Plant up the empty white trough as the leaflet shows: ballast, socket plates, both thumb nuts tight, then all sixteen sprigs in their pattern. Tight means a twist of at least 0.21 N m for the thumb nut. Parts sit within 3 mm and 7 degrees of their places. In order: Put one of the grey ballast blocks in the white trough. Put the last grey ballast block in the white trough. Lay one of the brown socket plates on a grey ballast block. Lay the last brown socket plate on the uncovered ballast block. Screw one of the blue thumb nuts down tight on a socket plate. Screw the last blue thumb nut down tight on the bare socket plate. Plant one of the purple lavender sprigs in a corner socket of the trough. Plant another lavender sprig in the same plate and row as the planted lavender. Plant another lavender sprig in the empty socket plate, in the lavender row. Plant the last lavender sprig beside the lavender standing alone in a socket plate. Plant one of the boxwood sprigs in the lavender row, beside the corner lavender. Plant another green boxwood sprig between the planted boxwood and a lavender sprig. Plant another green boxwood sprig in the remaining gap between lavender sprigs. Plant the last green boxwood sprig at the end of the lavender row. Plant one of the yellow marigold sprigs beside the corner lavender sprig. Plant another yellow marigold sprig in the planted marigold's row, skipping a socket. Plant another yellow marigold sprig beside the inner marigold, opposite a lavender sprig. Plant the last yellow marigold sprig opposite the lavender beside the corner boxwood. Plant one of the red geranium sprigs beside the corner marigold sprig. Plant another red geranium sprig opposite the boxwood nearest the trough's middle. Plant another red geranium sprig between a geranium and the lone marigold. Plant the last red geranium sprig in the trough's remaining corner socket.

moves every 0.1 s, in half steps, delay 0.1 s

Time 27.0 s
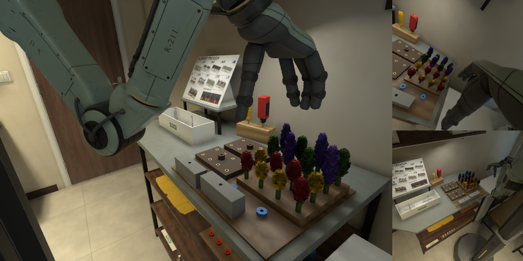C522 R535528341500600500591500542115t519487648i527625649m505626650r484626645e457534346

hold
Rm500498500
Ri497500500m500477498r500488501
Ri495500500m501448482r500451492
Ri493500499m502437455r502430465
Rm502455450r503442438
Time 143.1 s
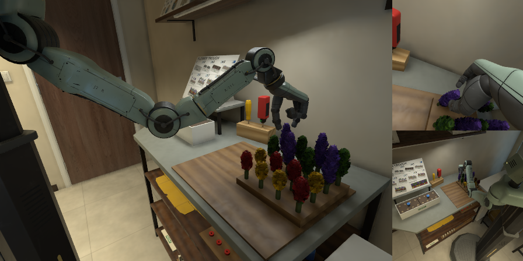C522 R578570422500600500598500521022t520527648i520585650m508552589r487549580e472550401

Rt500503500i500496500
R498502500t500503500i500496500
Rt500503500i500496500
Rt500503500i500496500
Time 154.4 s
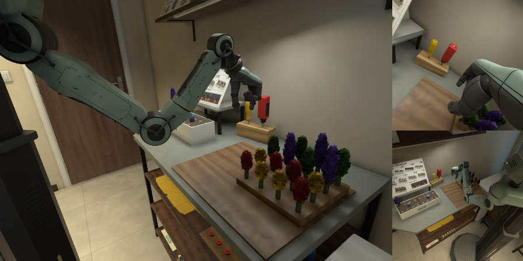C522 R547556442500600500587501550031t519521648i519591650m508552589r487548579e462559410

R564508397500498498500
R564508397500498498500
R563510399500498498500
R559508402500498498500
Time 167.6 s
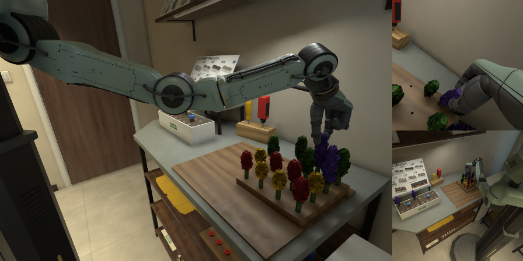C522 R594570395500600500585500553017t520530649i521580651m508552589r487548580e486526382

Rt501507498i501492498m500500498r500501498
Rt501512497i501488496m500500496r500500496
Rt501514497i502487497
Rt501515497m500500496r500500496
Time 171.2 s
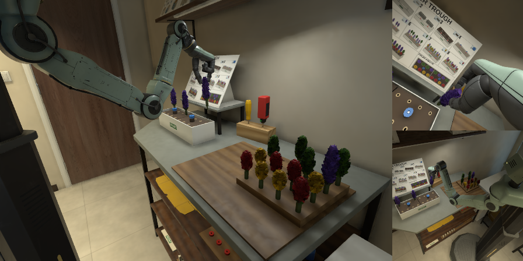C522 R505535514504600505585494553016t520531649i521578651m508553576r487551567e444549454

R439536582497498503500
R459542555495500503500
R482542527495500505500
R496528507
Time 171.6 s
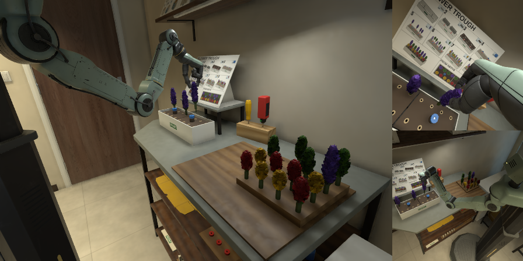C522 R493544530501600501585499553016t520531649i521578651m508553576r487551567e437549459

R500508500
R500498500500500500500
hold
hold
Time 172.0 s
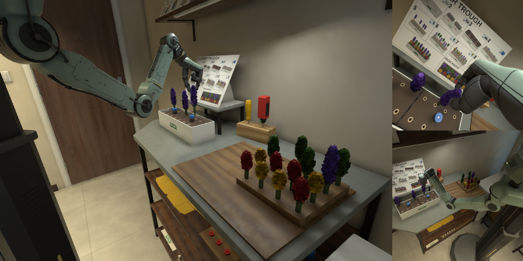C522 R493546530500600500585500553016t520531649i521578651m508553576r487551567e437549459

R502512501
R502520501
R500522502
R500518502
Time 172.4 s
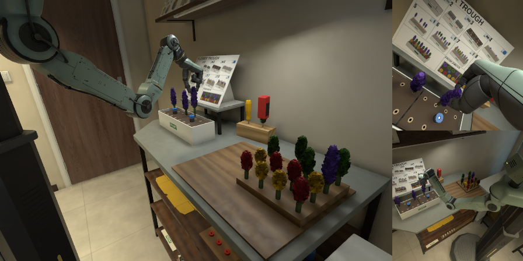C522 R493549530500600500585500553016t520531649i521578651m508553576r487551567e436550458

R500518500
R500516500
R500510500t502513497m500501500
hold
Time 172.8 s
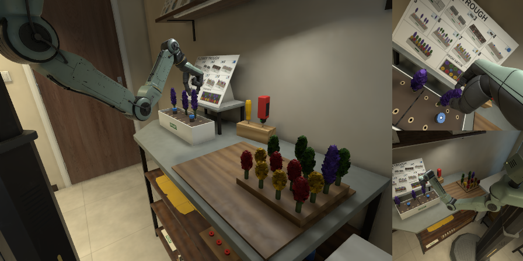C522 R493553531500600500585500553016t520531649i521578651m508553576r487551567e435552457

hold
hold
hold
R500510500
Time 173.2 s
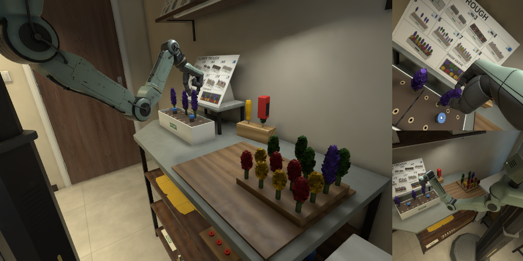C522 R493553531500600500585500553016t520531649i521578651m508554576r487551567e435552457

R500520500
R500518500
R500512498
R500508498
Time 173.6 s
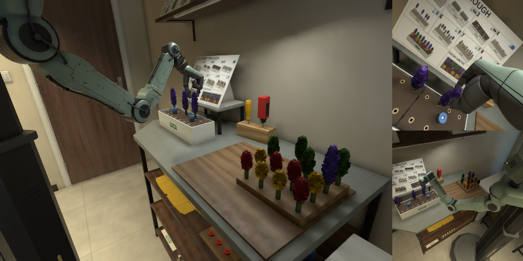C522 R493557531500600500585500553016t520531649i521578651m508554576r487551567e434554455

hold
hold
R500502502t501507499i501493498
Rt500500501i500499500
R498500500t500499500i500501500
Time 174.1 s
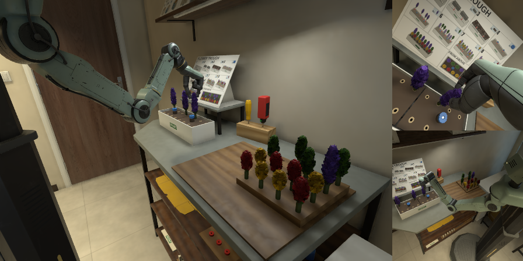C522 R494557531500600500585500553017t520531649i521578651m508554576r487551567e434554455

hold
Rt500500499i500501500
R500496500t500499500i500501500
R500472500t500495500i499505500m500500501r500500501
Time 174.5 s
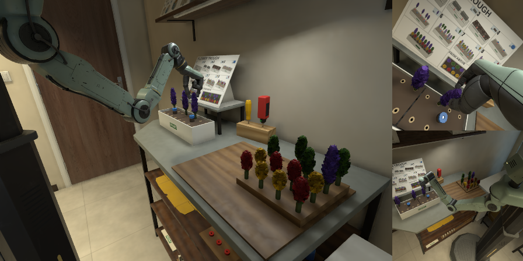C522 R493557531500600500585500553019t520529649i521580651m508554576r487551567e434554455

R504448493t500492500i499509499m500499506r500498506
R522448464t500492499i499510499m500500507r500499506
R543460430498498499500t500496500i500506500m500500507r500499507
R558480406496496499500t500499500i500502500m500500506r500499506
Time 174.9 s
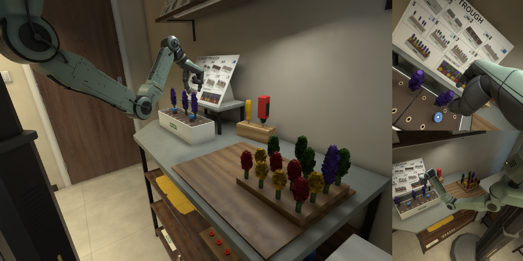C522 R495548527500600500585500553030t520522649i520589650m508554581r487550572e437551457

R564496395496496499500t500501500m500499505r500499505
R566504394497498497500m500499504r500499503
R564506395497498497500m500499503
R564510395496496499500r500500501
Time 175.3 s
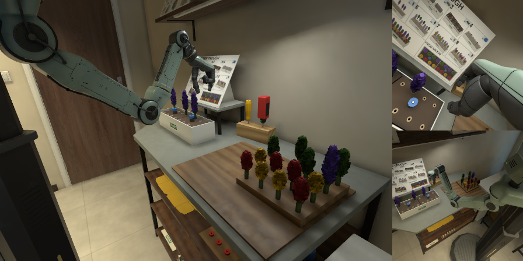C522 R509546505502600498583499556031t520521649i520591650m508553588r487549579e446554446

R566512394496496499500
R566512394495498497500
R564510395495498497500
R564510395495496497500
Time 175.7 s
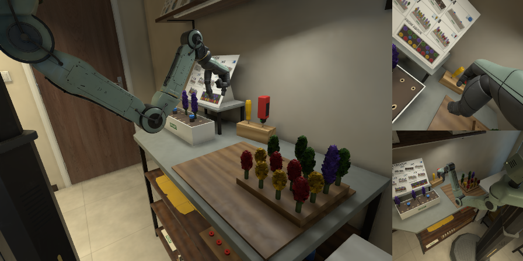C522 R525549478504600495581499558031t520521649i520591650m508552590r487549580e455558429

R564512395
R564512395498498499500
R564512395495498497500
R564510395495496497500
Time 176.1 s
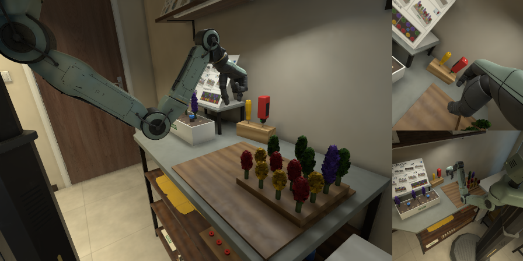C522 R540551454506600493580500560031t520521649i520591650m508552590r487549580e462557415

R564510395497496497500
R566510394497498497500
R563512393495498497500
R564512395497498497500
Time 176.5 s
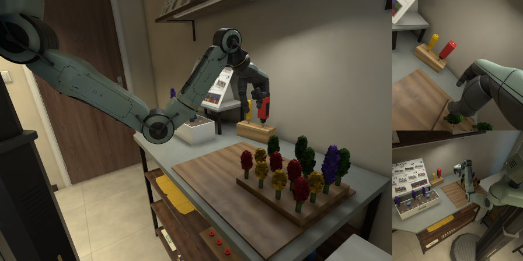C522 R552553433508599490578500562031t520521649i520591650m508552590r487549580e467555405

R564510397497498497500
R564510395497496495500
R564510395497496495500
R564512395495498497500
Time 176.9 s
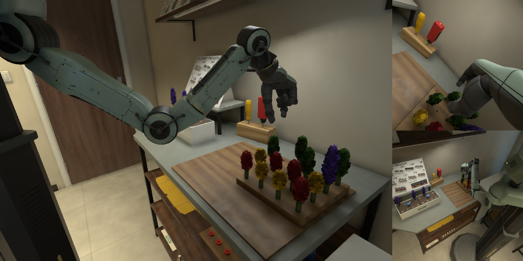C522 R569556406510599488576500565031t520521649i520591650m508552590r487549580e474548389

R564510395495498497500
R561510399497498495500
R556508407497498495500
R546506424497498495500
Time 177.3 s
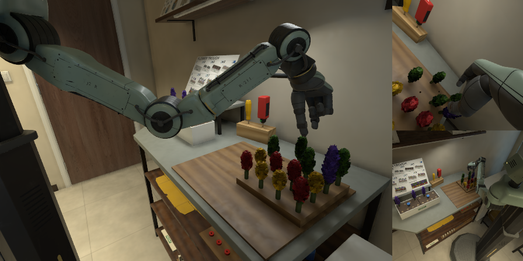C522 R581559385512598486575501566031t520521649i520591650m508552590r487549580e479540380

R531504448
R515502476
R505500495
hold
